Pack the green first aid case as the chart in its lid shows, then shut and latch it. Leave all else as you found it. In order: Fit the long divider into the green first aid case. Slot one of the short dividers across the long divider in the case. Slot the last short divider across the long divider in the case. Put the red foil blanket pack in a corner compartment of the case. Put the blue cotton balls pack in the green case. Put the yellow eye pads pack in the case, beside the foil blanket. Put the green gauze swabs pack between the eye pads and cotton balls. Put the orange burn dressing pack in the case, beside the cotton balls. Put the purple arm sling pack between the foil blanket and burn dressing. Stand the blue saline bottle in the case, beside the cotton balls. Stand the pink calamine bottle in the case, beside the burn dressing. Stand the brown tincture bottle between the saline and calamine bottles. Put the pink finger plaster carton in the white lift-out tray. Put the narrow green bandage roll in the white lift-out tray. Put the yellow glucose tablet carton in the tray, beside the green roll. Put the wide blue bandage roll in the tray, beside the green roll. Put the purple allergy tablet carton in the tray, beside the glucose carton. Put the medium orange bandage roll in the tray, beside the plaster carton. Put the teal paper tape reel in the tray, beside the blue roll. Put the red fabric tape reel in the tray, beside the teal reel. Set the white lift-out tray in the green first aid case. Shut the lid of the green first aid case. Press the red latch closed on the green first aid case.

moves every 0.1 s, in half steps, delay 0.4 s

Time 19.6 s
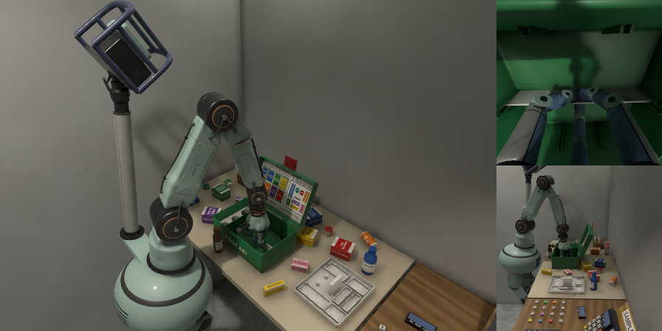C531 R507732493504600505480496598005t500490646i508504646m489507647e475588478

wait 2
R499476502
R497450508500498500500t500495500i506504500m496503500
R483436532498484499500t500492500i507505500m495503500
R469434560497466498500t500492501i507505500
R462432582497454498500
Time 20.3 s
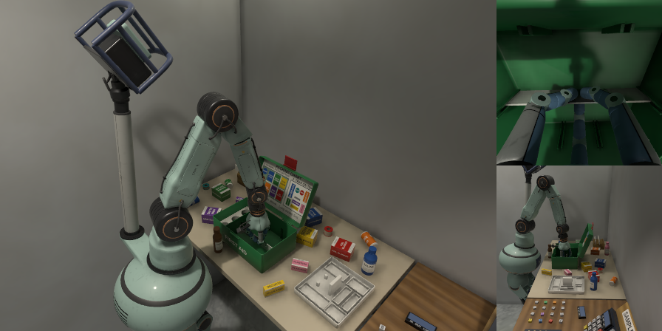C531 R507731493504600505480496598009t500489646i510505646m488507647e475588478

R458432594497448500500
R454436596497448500500m499500500
R452436597497448500500
R452436597499446502500
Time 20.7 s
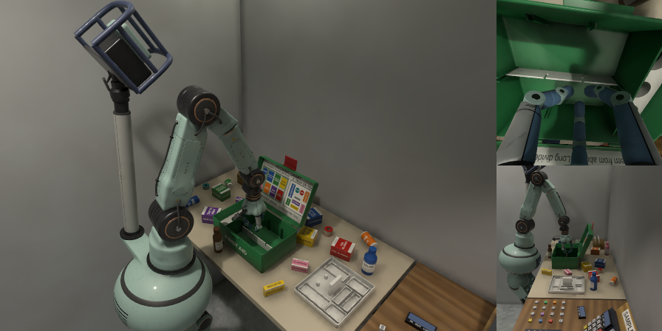C531 R501715505505600504459498591023t500480646i517510646m483510647e458581473

R454438596499446502500
R453434600499446502500
R454436601499446502500
R463446603499442502500
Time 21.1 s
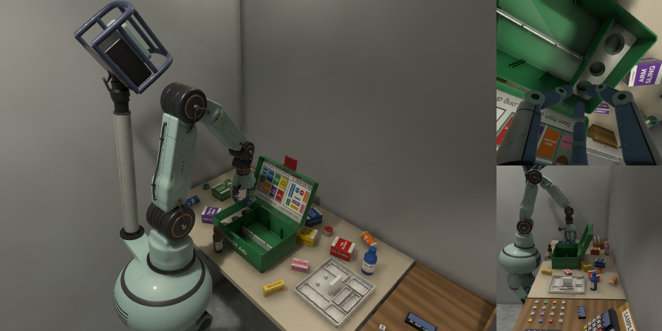C531 R491701526504600503427501568025t500480647i518510646m482510647e451579472

R475458610499438502500
R498480617499436502500
R522504618499434502500
R544528610499438502500
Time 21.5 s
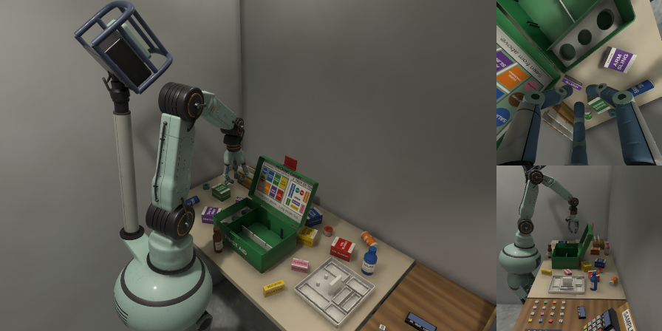C531 R482689545503600503407502537025t500480647i518510646m482510647e450579475

R558544601499442502500
R566554591500446500500
R569558591500448500500
R567554587502450501500
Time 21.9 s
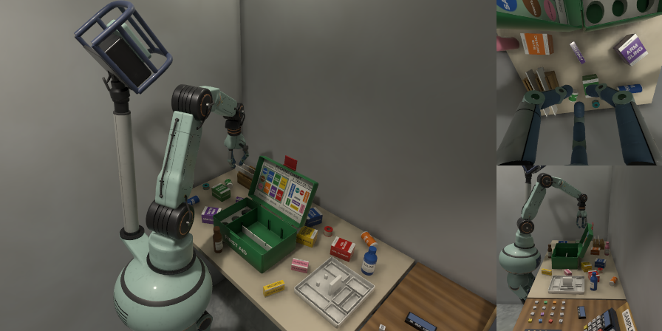C531 R485687573501600501401501483025t500480647i518510646m482510647e457589498

R560550577502456501500
R544548551503470500500
R525540527501484498500
R511524511501492498500
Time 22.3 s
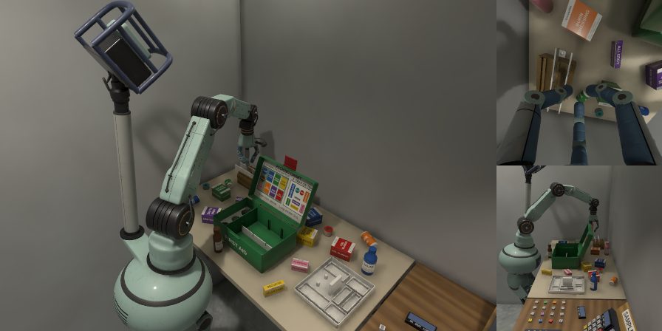C531 R499698593500600499416500446025t500480647i518510646m482510647e466608517

hold
hold
hold
hold
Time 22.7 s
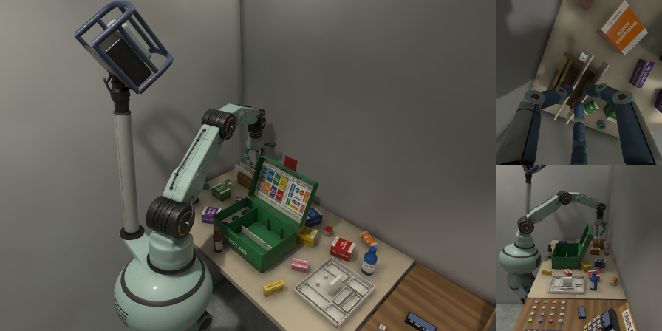C531 R505706601500600499426500433025t500480647i518510646m482510647e470619525

R500516500
R498534499
R497542500
R497540500t500501500m501499500
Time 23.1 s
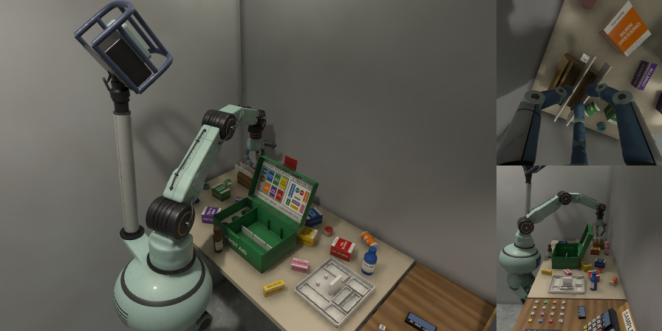C531 R505706601500600500426500433025t500480647i518510646m482510647e470619525

R498538499t500504498i496498498m505497497
R500532500t500502500i498499500m502499500
R500516500t500504498i495497498m505497497
R500506500t500507497i491495496m509495496
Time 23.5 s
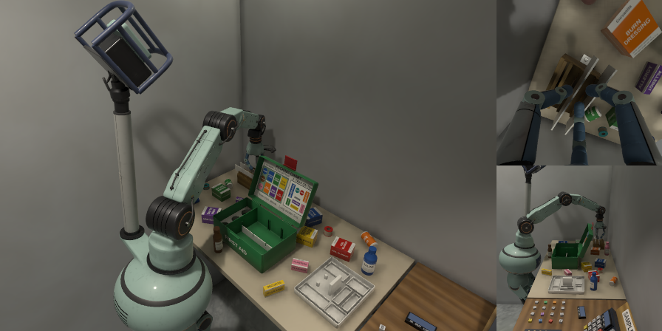C531 R505715601500600500426500433025t500480647i518510646m482510647e471622526

Rt500499501i502501501m499501501
R500500500t500500501i499500500m501500500
Rt500500502i501501503m499501503
Rt500503501
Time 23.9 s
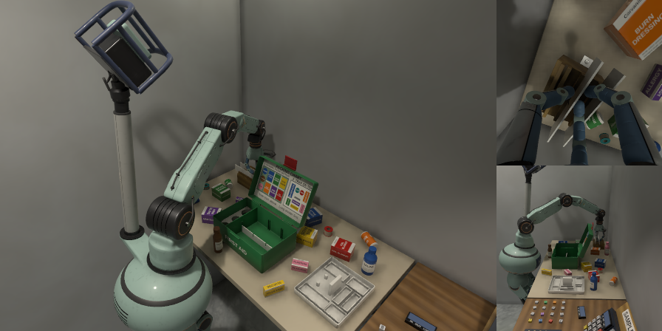C531 R505719601500600500426500433013t500485645i513507644m488507644e471623527

Rt500504501i499499502m501499502
Rt500504500i497498500m503498500
Rt500505500i496497500m504497500
Rt500505500i495497500m505497500
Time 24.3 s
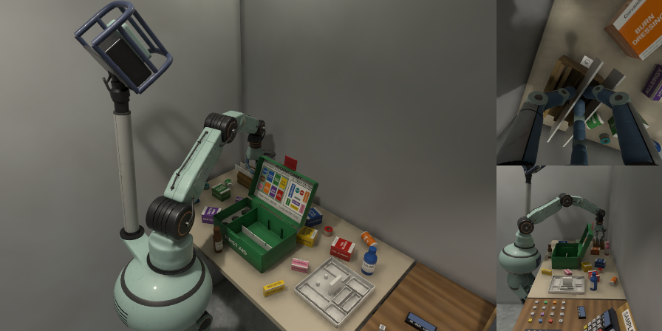C531 R505719601500600500426500433013t500485646i513508646m488507646e471623527

Rt500500499m500500499
Ri495497499m499500499
Rt500506497i495496497m506496497
Rt500512495i491494494m512492494
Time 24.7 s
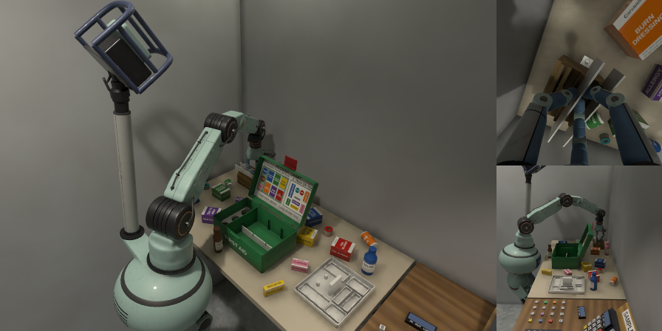C531 R505719601500600500426500433007t500489647i510506647m490506647e471623527

Rt500516493i487491491m516490491
Ri487491491
Rm512490491
Rt500513493i488490490
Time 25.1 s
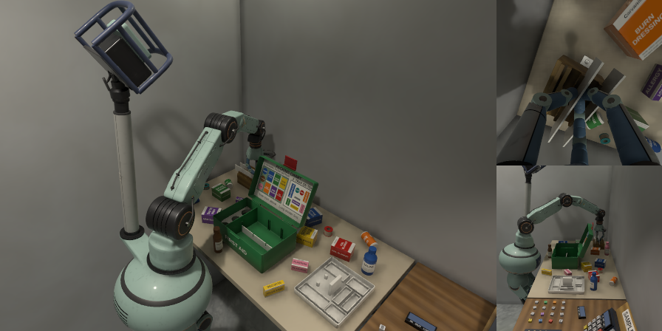C531 R505719601500600500426500433002t500490647i507505647m493505646e471623527

hold
hold
hold
hold
R498500499
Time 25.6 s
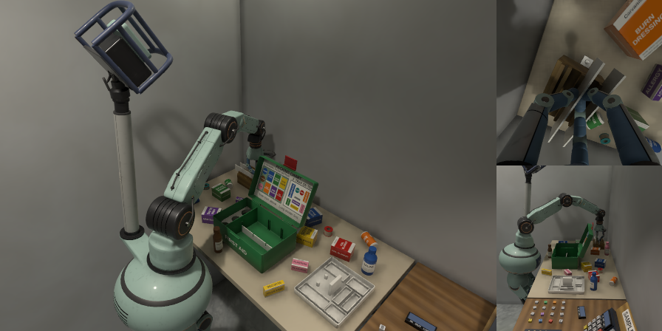C531 R505719601500600500426500433000t500491647i506505646m495505646e471623527

Ri489490491m511489491
hold
hold
R498476496
R493452489i489489492m511489492
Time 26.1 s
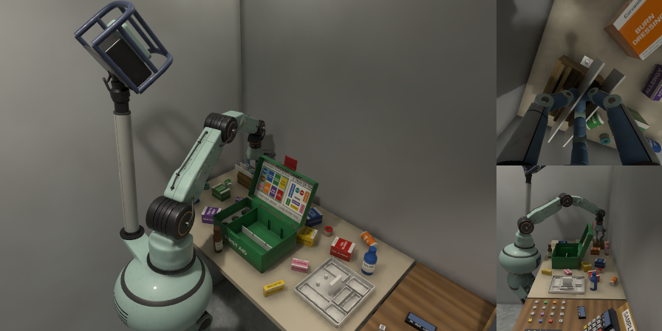C531 R505719601500600500426500433000t500491647i506505646m495505646e471623527

R479438471500508500500
R465434450500516500500i487492491m513491491
R451430429500522500500
R443430417499524502500
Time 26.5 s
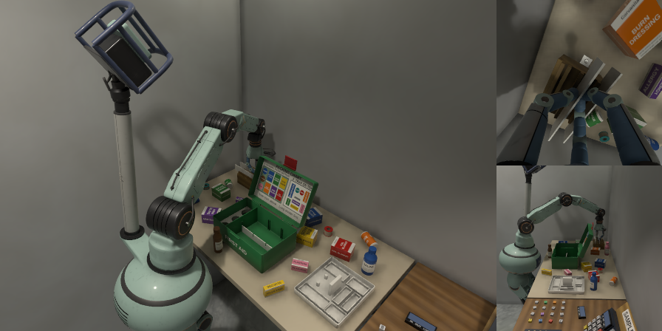C531 R504714600500600500426500433000t500491647i506504646m494504646e470620525

R439428415499526502500
R439428415499526502500
R443432407499528502500
R453440400498530503500
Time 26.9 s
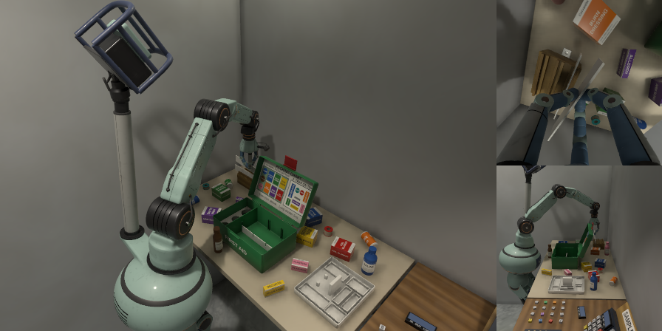C531 R494699586500600501417501445000t500491647i506505646m495505646e463601512

R470454388496530502500
R491474381496532502500
R515500380499532502500
R533518382499530502500
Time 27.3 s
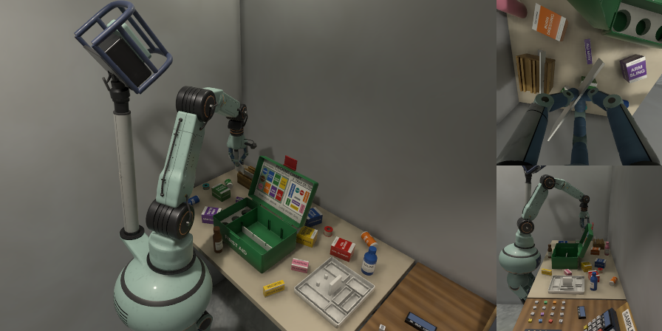C531 R482684566500600501407500463000t500491647i506505646m495505646e454585491

R545530386497526500500
R552536391497526500500
R553538389497526500500
R553538389497526500500
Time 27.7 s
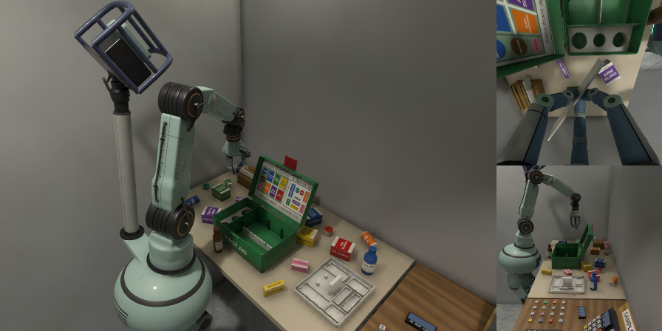C531 R484683539499600501401499486000t500491647i506505646m495505646e449578472

R552536391497526500500
R553538389496526499500
R555538390497526498500
R552538394498526499500
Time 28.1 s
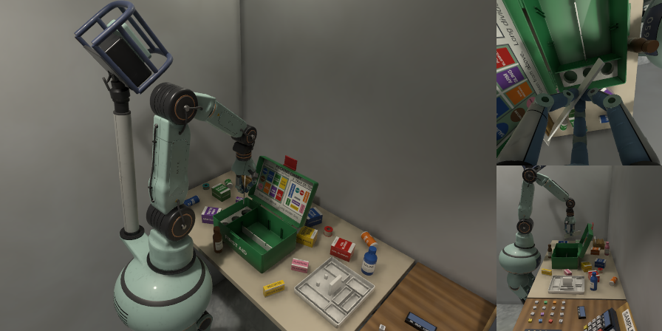C531 R493690518498600501400498503000t500491647i506505646m495505646e446577466

R548540403498524499500
R540544419497520498500
R525546451496512499500
R513546477
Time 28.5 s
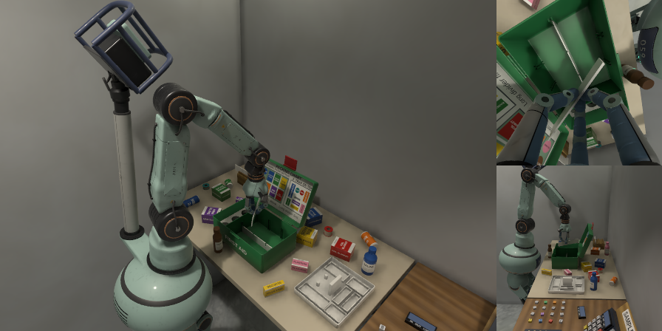C531 R506699491498600501403498525000t500491647i506505646m495505646e449577465

R505528494498500499500
hold
hold
R501500498
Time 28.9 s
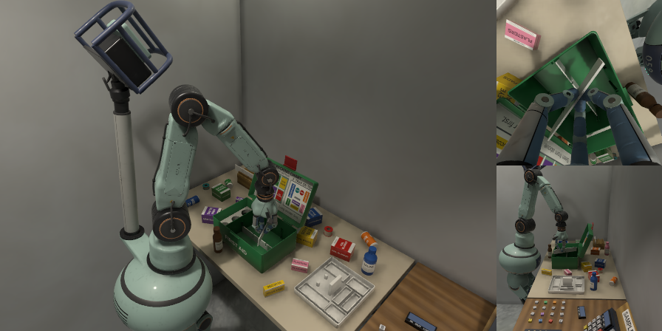C531 R511709479497600499406498535000t500491647i506505646m495505646e458580467

hold
hold
hold
R496516502501502488500
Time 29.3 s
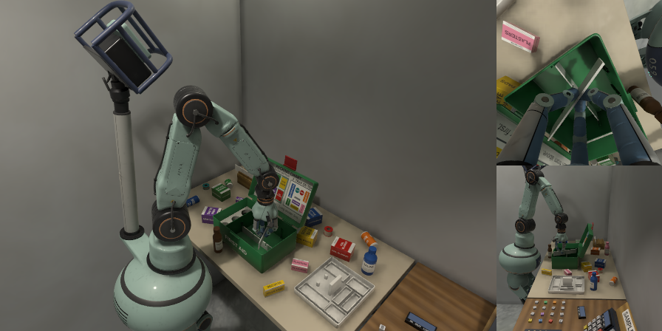C531 R511710479498600499406499534000t500491647i506505646m495505646e459580467

R492530504500506480500
R489524504500520487500
R491512505501532496500
R492508507501540498500
R492508507500542500500
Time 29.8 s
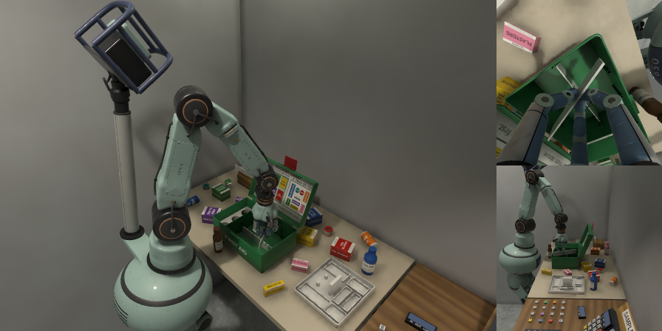C531 R511713479504600499407504536000t500491647i506505646m495505646e459580468

R492508507500540500500
R492506507500534500500
R496504505500522500500
hold
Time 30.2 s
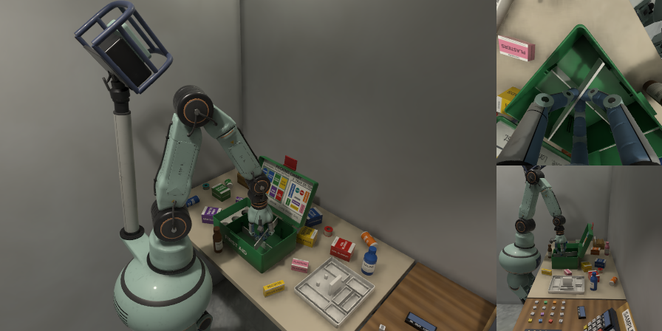C531 R509716480508600499416507554000t500491647i506505646m495505646e459580468

hold
hold
hold
hold
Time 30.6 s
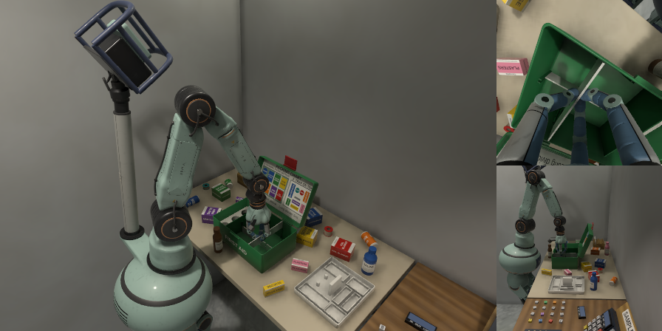C531 R508717482507600497432507573000t500491647i506505646m495505646e460580469

hold
R498504499
R497512500
R499516502
R500518500
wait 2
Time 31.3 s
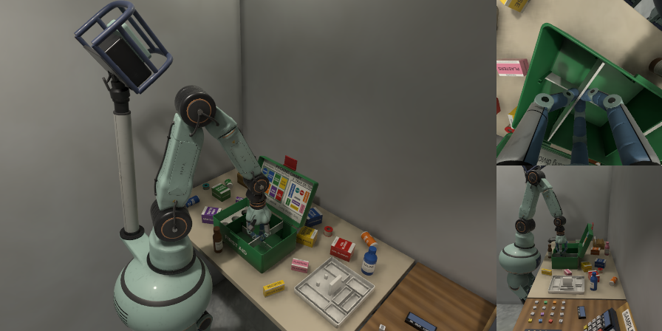C531 R508717482507600497433507574000t500491647i506505646m495505646e460580469

R500500500
hold
hold
R500514500
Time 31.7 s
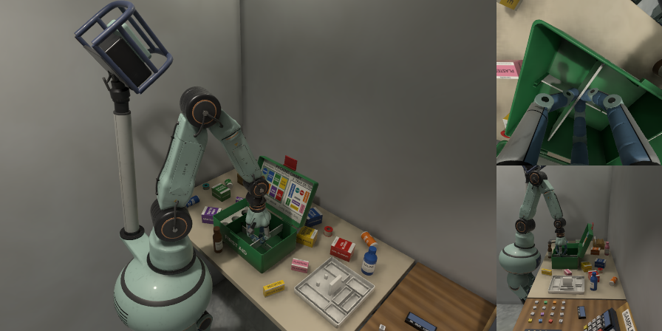C531 R508720482507600497433507574000t500491647i506505646m495505646e463582471

R500530500
R500536500
R500538500
R500534500
R500530500
